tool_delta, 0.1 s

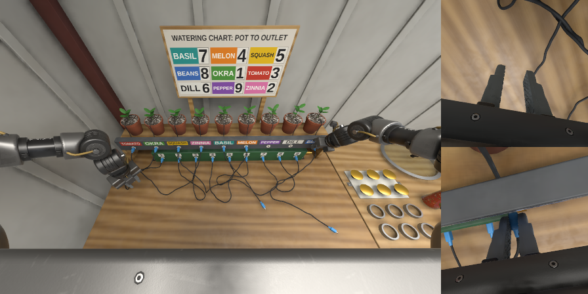R 519 635 497, -1 91 42, 100 0 1, 12. L -406 648 294, -8 99 7, 64 0 77, 27. Base. Head 0 52. Camera 781, 0 79 62, 100 0 0

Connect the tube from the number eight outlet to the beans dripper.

R500500500500500500515 L500500500 B500500500
